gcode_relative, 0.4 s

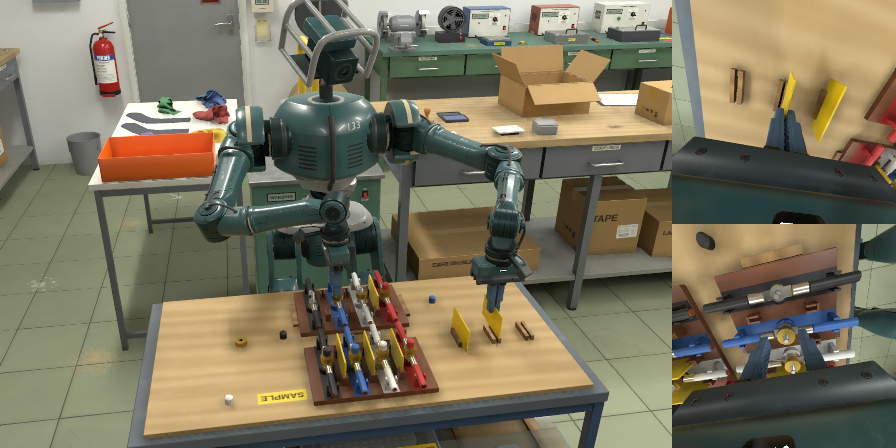R 433 -35 91, 0 0 -100, -100 -4 0, 40. L 580 308 94, 1 -1 -100, 1 -100 1, 3. Base. Camera 1752 -230 903, -89 13 -44, 15 99 0

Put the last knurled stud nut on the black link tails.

T1 G91 G1 X27.4 Y-64.9 Z0.1 A0.0 B0.0 C40.9 S39.8
T2 G91 G1 X-35.7 Y-72.5 Z55.6 A0.0 B0.0 C0.0 S0.0
